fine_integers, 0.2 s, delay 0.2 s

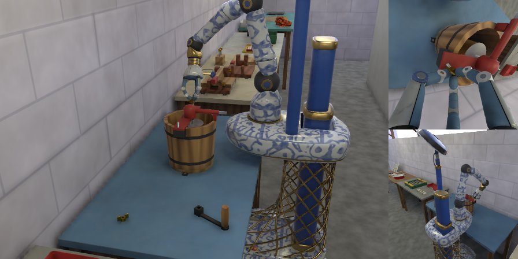R 386 48 262, -5 47 -88, 21 87 45, 6, tips 0 -12 143, 12 6 145, -7 5 143. Base. Camera -32 1632 814, 23 -89 -40, -97 -24 -2
38610,4776,26247,-2931,-29374,-7335,646,0,-1189,14313,1188,592,14472,-706,477,14252,0,0,0

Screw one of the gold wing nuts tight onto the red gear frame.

38562,4796,25263,-2926,-29371,-7324,0,0,-536,13927,-195,-125,13537,268,-168,13577,2,-2,0
